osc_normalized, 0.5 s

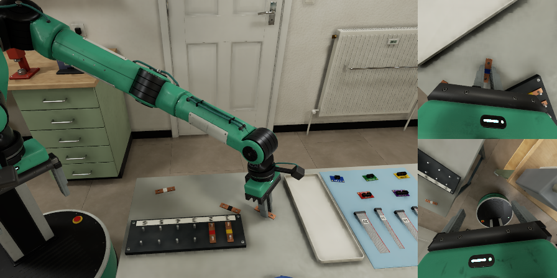R 546 17 222, 0 0 -100, 0 -100 0, 110. L 803 460 14, 21 2 -98, 8 -100 0, 14. Camera 1023 -22 621, -54 61 -58, 75 66 -1

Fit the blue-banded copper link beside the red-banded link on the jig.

[0.000, 0.000, 0.000, 0.000, 0.000, 0.000, -1.00, -0.036, -0.078, 0.178, -0.003, 0.003, -0.243, 1.00]
